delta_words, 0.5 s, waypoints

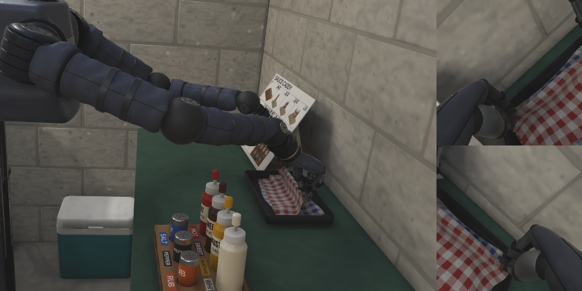R 287 528 1199, 13 99 4, 95 -14 29, 0, tips 15 43 124, 23 49 125, 5 50 127, -10 43 56, -22 42 51. L 252 528 1409, 14 99 0, -99 14 1, 0, tips 15 -43 123, 20 -57 126, 4 -54 125, -12 -50 121, -28 -52 109. Base. Camera 605, 3 33 94, 100 -9 0

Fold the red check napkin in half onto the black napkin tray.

R right 7 down 5 away 1 tipaway 0t502521491i498491496m500487493r500500500l501500500 L right 7 down 5 away 1 tipaway 0t502485494i500512496m500503498r500499500l500500500 B500500500
